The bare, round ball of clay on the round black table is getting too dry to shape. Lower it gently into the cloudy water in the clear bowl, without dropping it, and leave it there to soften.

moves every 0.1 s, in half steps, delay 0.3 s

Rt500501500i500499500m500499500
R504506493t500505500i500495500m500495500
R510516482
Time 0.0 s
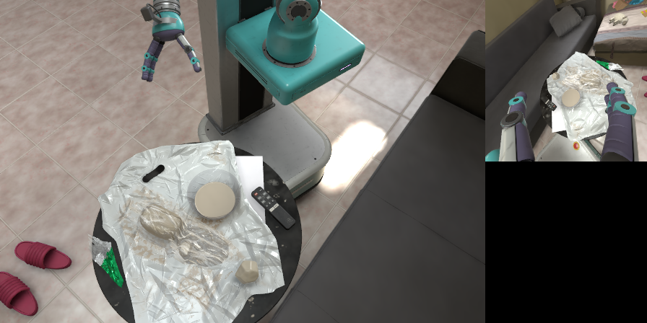C559 R462649397509549413406532508106t500437622i510562623m490562623e498570446

R521530468500500503500t500504500i500496500m500496500
R530542454502500504500t500504500i500496500m500496500
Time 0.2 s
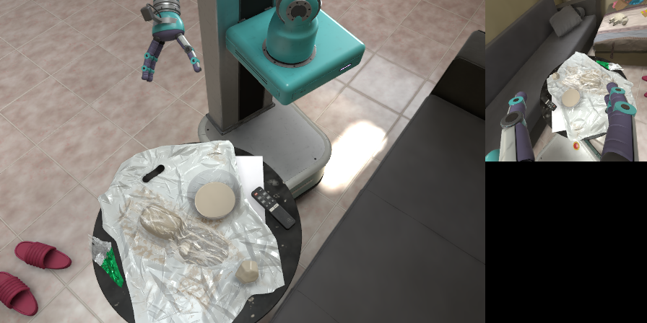C559 R462649396509549413406532508106t500438622i510561624m490561624e498570445

R538552443502500507500t500504500i500496500m500496500
R546558434502500507500
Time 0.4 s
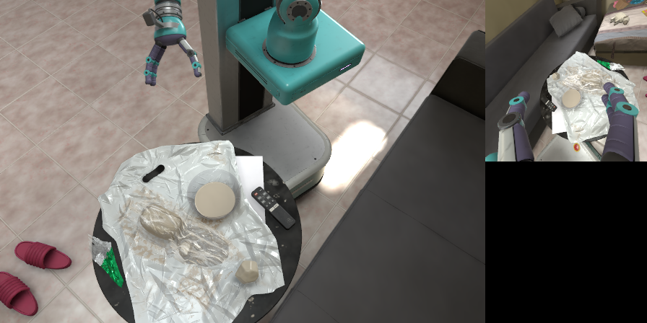C559 R464652393509549413405531508101t500441623i510557624m490557624e497571444

R550560429503502508500
R553560429502502510500t500510502i500492501m500492501
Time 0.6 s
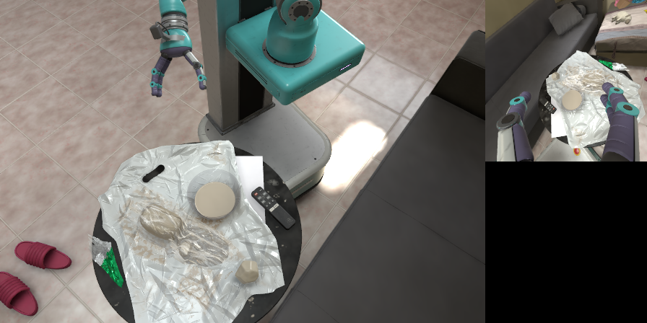C559 R468658387508550414405529508096t500444623i510555624m490555624e495572440

R553560429503500511500t500502500i500498500m500498500
R554560427503500511500t500509501i500493501m500493501
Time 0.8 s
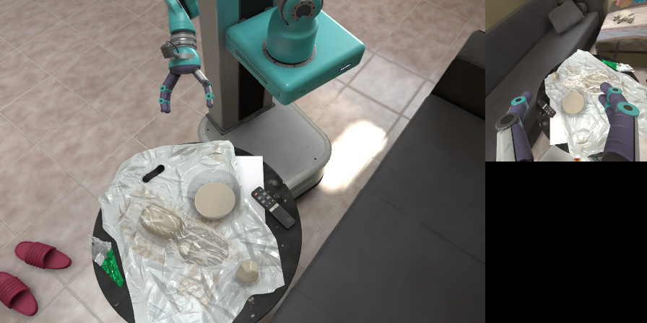C559 R473664379506551414404526508093t500445623i510553624m490553624e492574434

R554560427503500511500t500496499i500504499m500504499
R551560428502502513500
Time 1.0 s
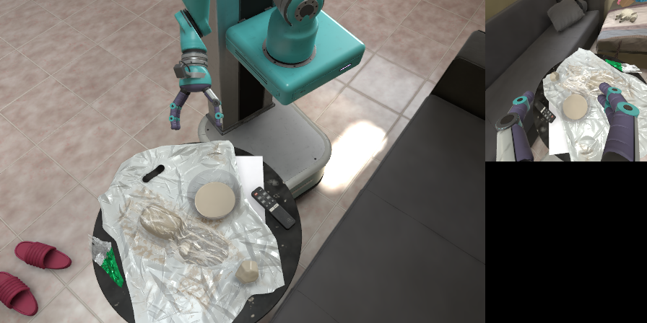C559 R478671372504552415403522509085t500450624i510549624m490549624e491577426

R551560428502502513500
R551560428502502513500t500497499
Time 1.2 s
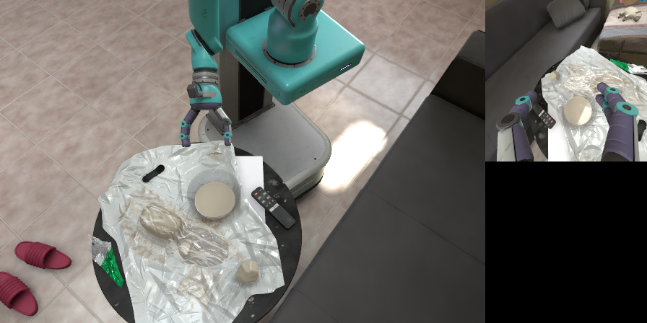C559 R484677364503554416402518509082t500452624i510548624m490548624e490582417

R550560426502500510500i500501500m500501500
R548562428502500510500
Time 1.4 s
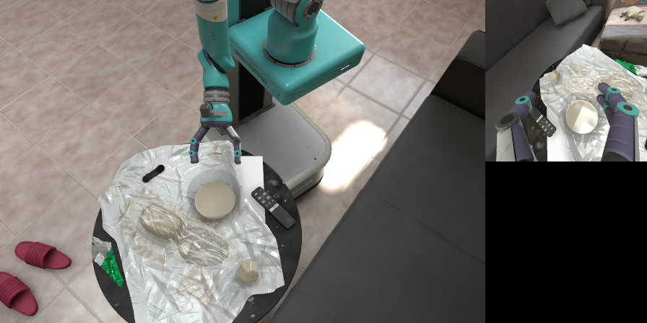C559 R490684356500555416401514510091t500447623i510552623m490552623e492587406

R545566428502502510500
R543568428502502510500
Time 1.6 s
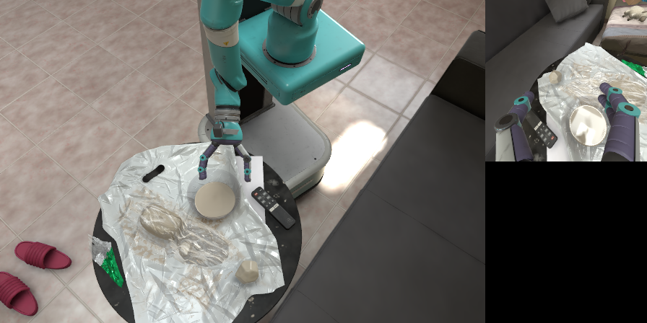C559 R495691348497556417401510510092t500446622i510553623m490553623e497593396

R538570430500500508500
R534574431500500508500
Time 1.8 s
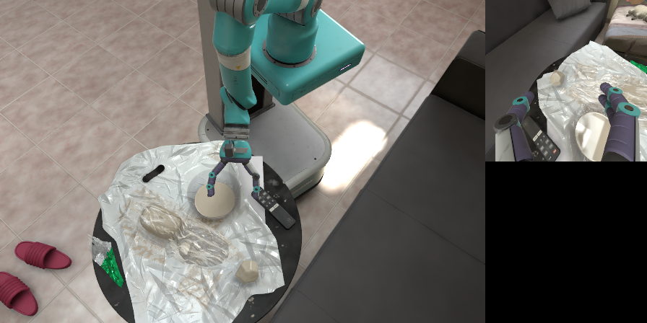C559 R500698341495556418401506510093t500446622i510553623m490553623e502600388

R528572439
R517568448
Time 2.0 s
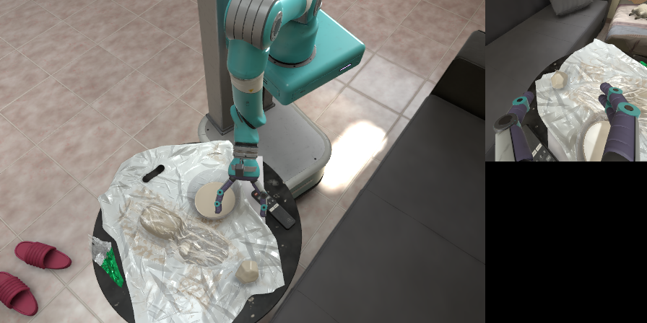C559 R504706333493557418401503510093t500446622i510553623m490553623e508608381

R508554461
R501540474
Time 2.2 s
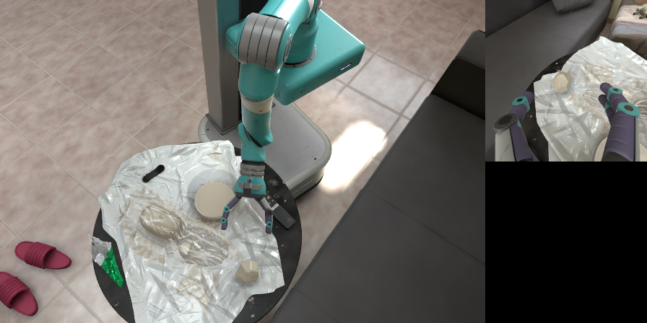C559 R507714326492557418401500510093t500446622i510553623m490553623e513616377

R501524487
R500510494
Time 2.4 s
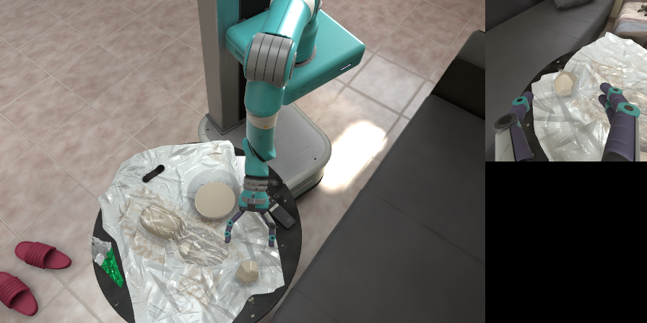C559 R508719323492557418401500510093t500446622i510553623m490553623e514620375

hold
hold
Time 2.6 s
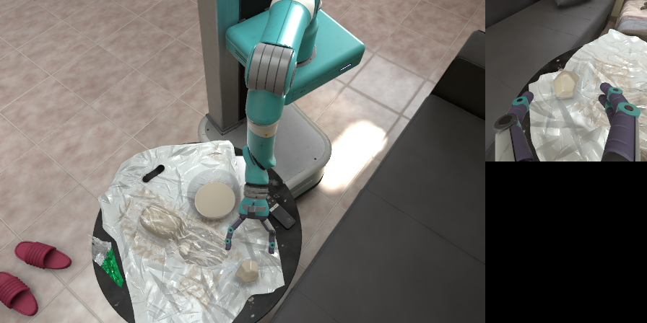C559 R508723320492557418401501510093t500446622i510553623m490553623e514625374

R500500500501500501500t500501500
R498508493t500506500i500496500m500496500
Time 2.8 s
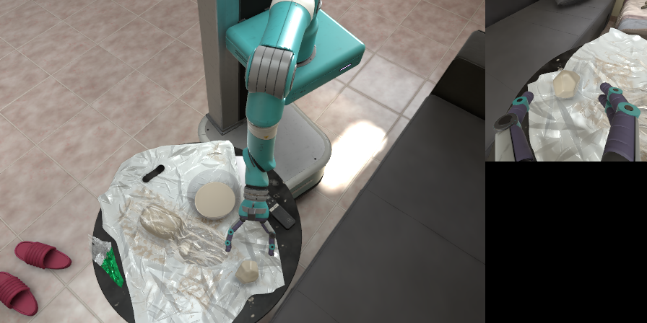C559 R508723320492557418401501510093t500446622i510553623m490553623e514626374

R498520482
R496532472t500504500i500496500m500496500
R497540465t500502500i500495500m500495500
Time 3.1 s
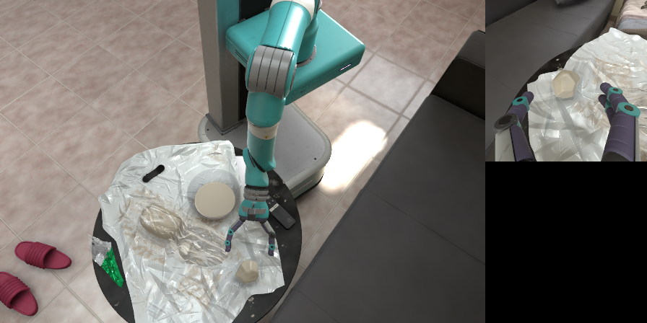C559 R508724319491557418401500510091t500447622i510553623m490553623e515626374

R497542465
R497538468t500498500i500499500m500499500
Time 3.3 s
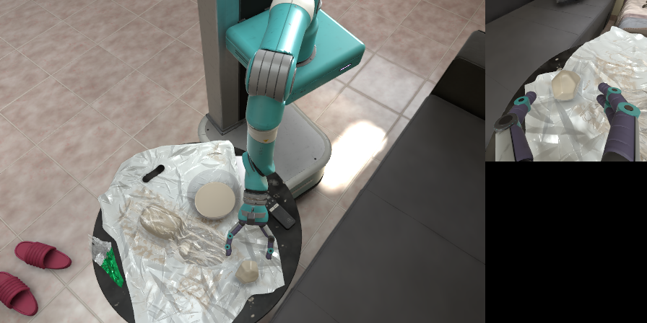C559 R507727316492557418401500510084t500451622i510550623m490550623e515630374

R497528473t500505501i500495501m500495501
R498520482t500501500i500499500m500499500
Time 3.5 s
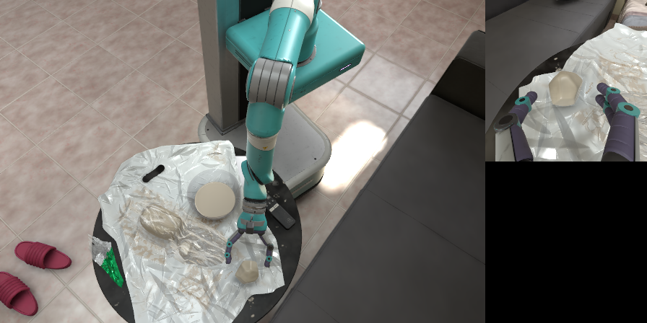C559 R507732312492557418401500510081t500452622i510547623m490547623e515635373

R498510490t500505500i500496500m500496500
Rt500511500i500491500m500491500
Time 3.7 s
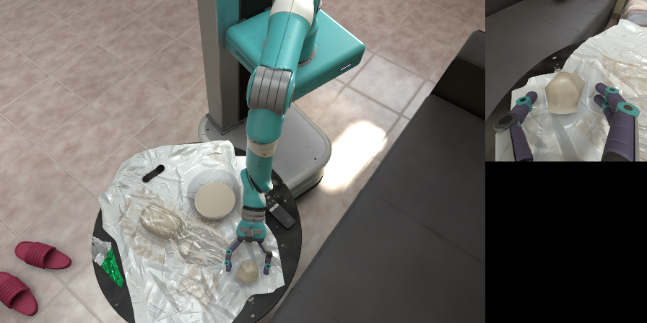C559 R507735309492557418401500510081t500451623i510547623m490547623e516639373

Rt500502500i500499500m500499500
Rt500497500i500503500m500503500
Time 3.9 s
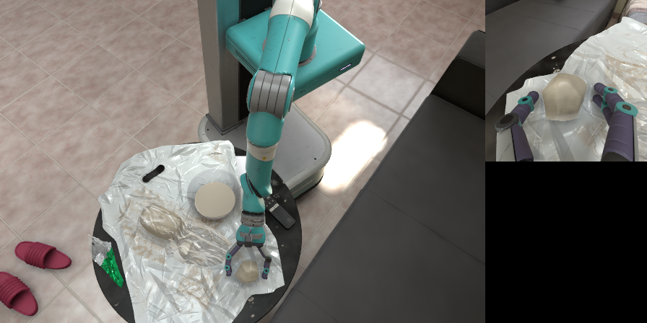C559 R506737308492557418401500510076t500454623i510545624m490545624e516641373

Rt500498499i500497499m500497499
Rt500509499i500490499m500489499
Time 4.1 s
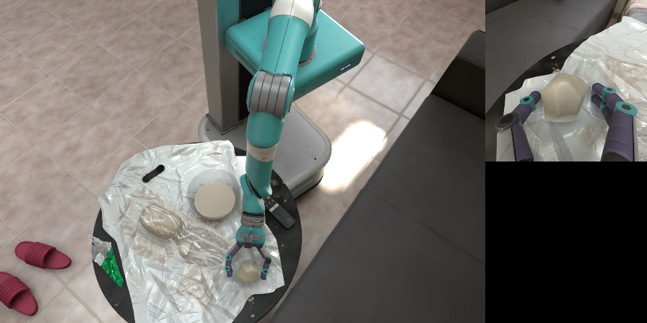C559 R506736308492557418401500510066t500460623i510540624m490540624e516641373

Rt500512500m500489500
Rt500511500i500488500m500488500
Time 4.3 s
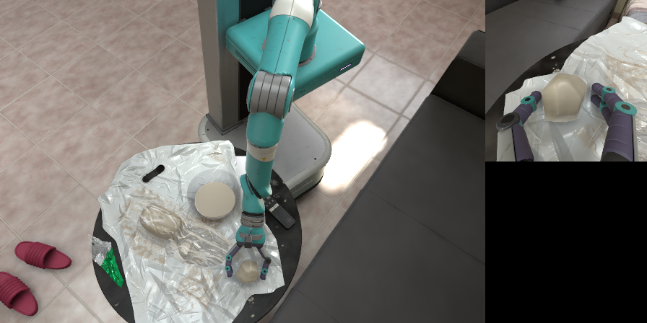C559 R506736308492557418401500510073t500456623i510543624m490543624e516641373

Rt500507500i500495500m500495500
Ri500495500m500495500
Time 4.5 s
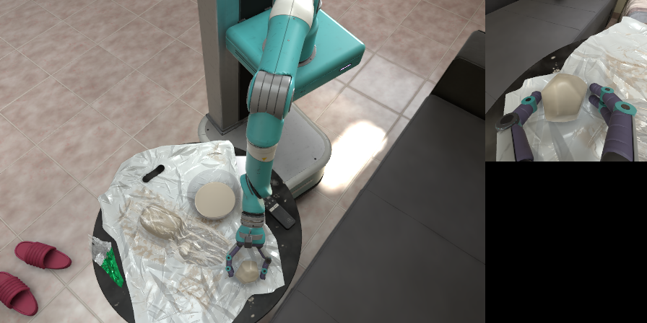C559 R506736308491557418401500510058t500463622i510535623m490536623e516641373

Rt500494500i500495500m500495500
hold
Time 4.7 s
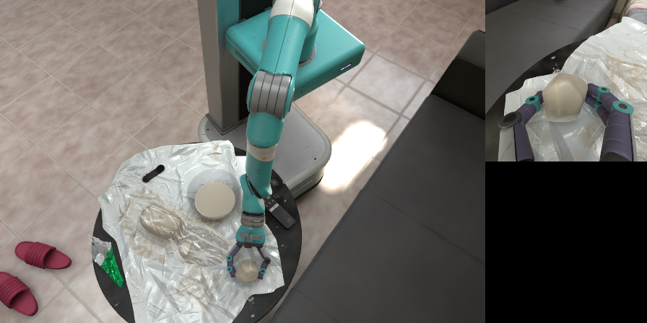C559 R506736308491557418401500510052t500465623i510533623m490531623e516641373

hold
Ri500495500
Rt500503500i500499500
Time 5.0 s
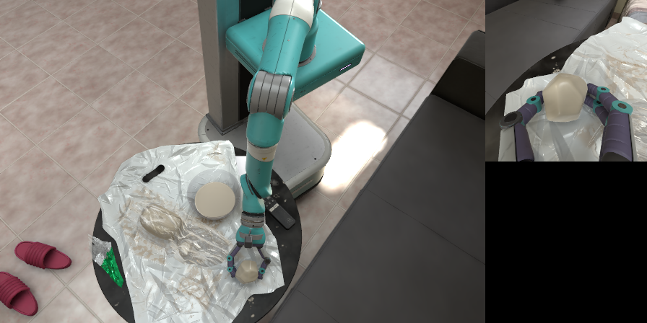C559 R506736308491557418401500510053t500463623i510532623m490528623e516641373

Rt500507499i500496499m500496499
Rt500508499i500496499m500495499
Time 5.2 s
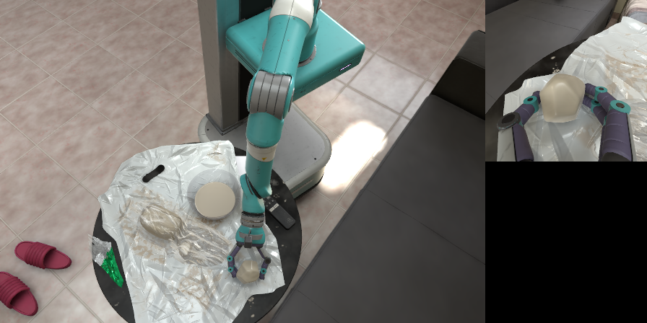C559 R506736308491557418401500510053t500461623i510530623m490526623e516641373

Ri500495499
Rt500506499i500495499m500495499
Rt500506500
Rt500506500i500494499m500494499
R500498500
R500490500t500506500
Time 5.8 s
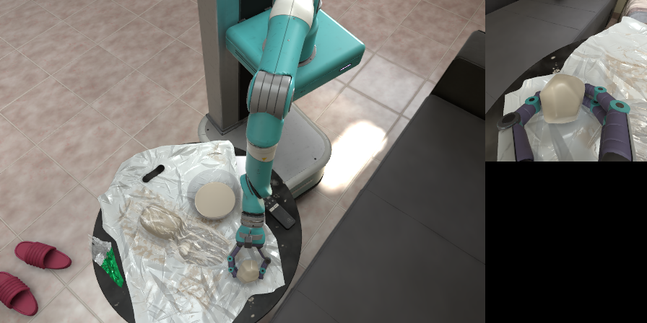C559 R506736308492557418401500510048t500464622i510529623m490525623e516641373

R500480503
R496466507i500495500
R492452512
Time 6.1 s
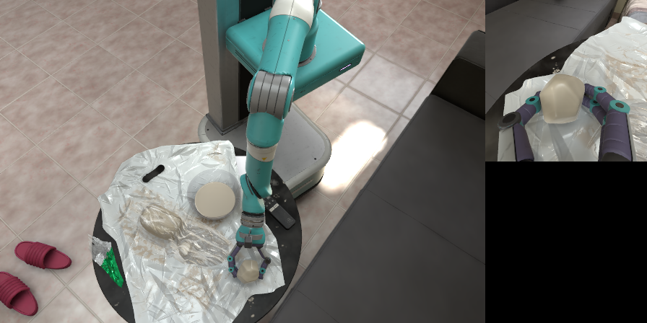C559 R506736308492557418401500510048t500464622i510528623m490524623e516641373

R489440522
R486432533
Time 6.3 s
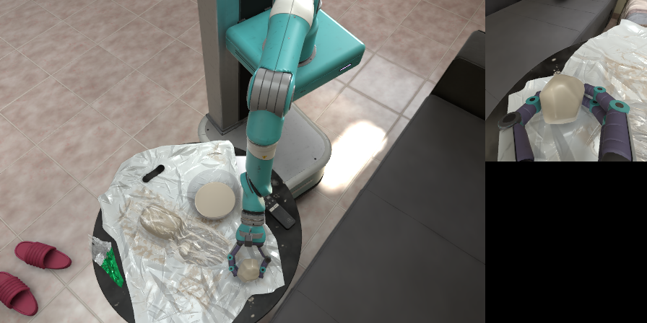C559 R506732309492557418401500510047t500464622i510528623m490524623e515637373

R479428545504502501500t500506499i500495499m500495499
R472430558508506500500
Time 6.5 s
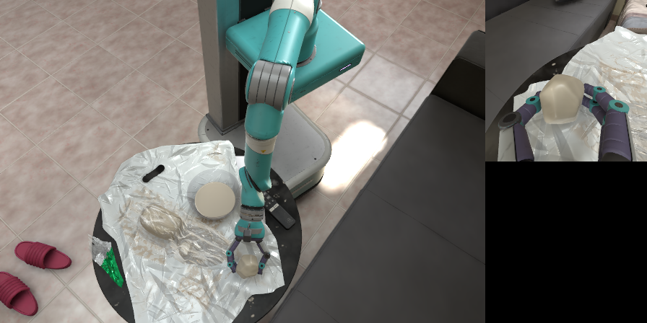C559 R505726311491557418401500510047t500464622i510528623m490524623e514630374

R467442570513508498500
R463454577517508496500
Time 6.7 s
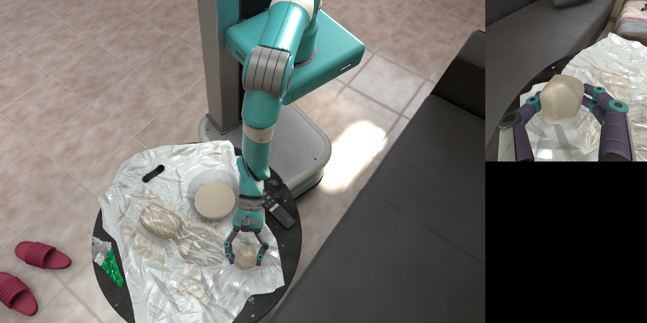C559 R504721314491557419401500511047t500464622i510527623m490524623e513626374

R459468582520510496500i500495499m500495499
R458480586520510496500t500506500
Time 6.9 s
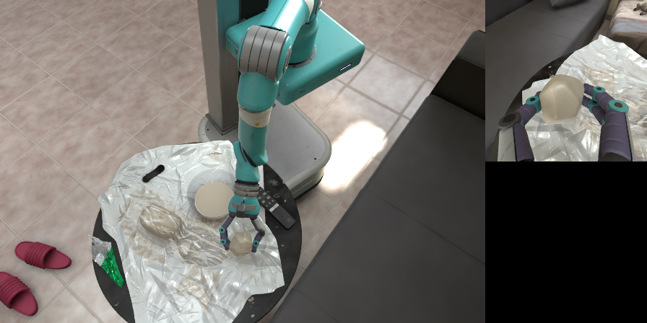C559 R500712323489561422401500514046t500465622i510527623m490524623e510613379

R457492588518510498500
R457502585518510498500
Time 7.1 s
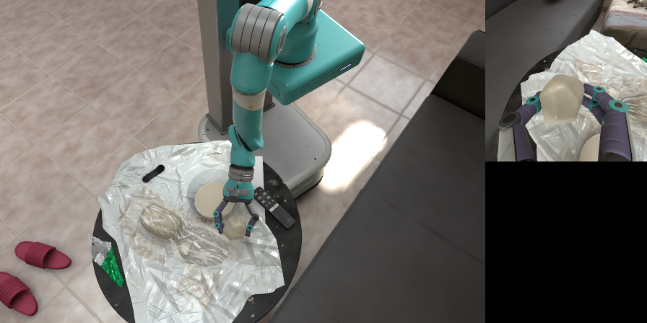C559 R495709332487567427401500517046t500465622i510527623m490524623e506606383

R465510573515508498500
R472514561510506498500m500495499
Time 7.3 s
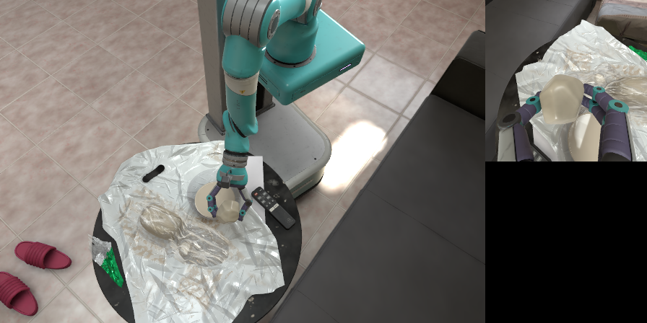C559 R491708342486571432402500521046t500465622i510527623m490524623e502602387

R479514545507504498500
R483512531
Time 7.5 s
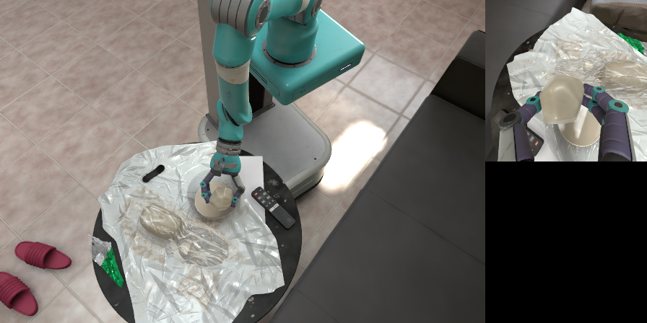C559 R487709350484575436403500524046t500465622i510527623m490523623e498600390

R491506516
hold
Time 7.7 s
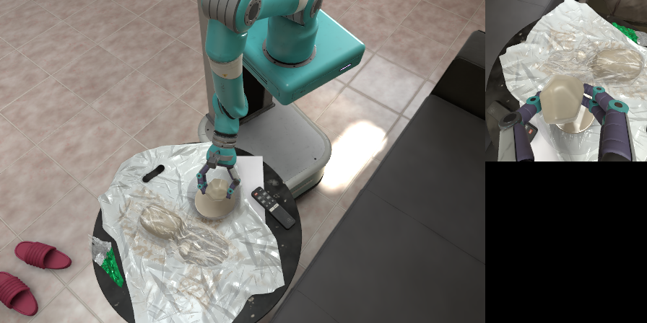C559 R485710354484577438403500525046t500465622i510527623m490523623e496601391

hold
hold
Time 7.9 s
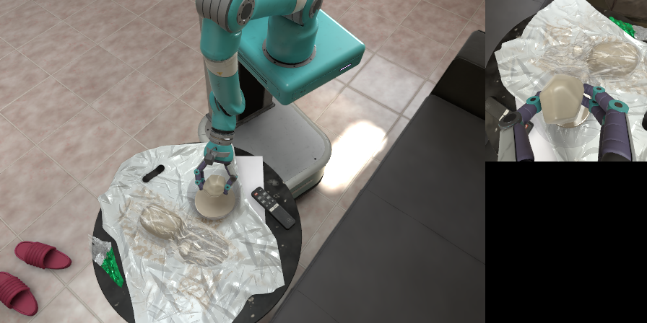C559 R483711357484577439403500525045t500465622i510527623m490523623e493602393

R501514499506502500500
R500530497508502500500
R498544496513500498500
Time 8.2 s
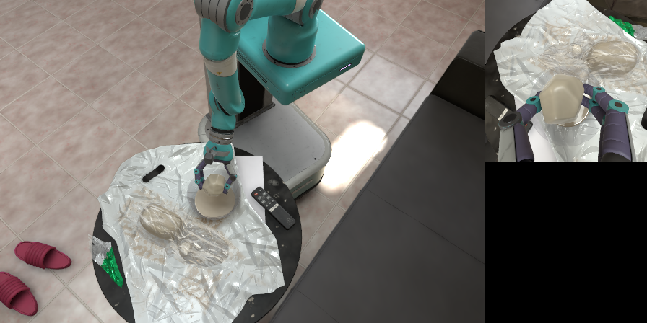C559 R483711357484577439403500525045t500465622i510527623m490523623e493601393

R498550496517500496500
R500552497518500495500
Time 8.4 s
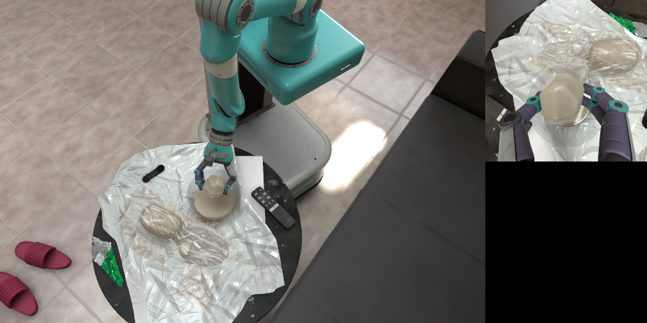C559 R483714357484579441403499526045t500465622i510527623m490523623e493604391

R500548500517500493500
R500542500512500495500
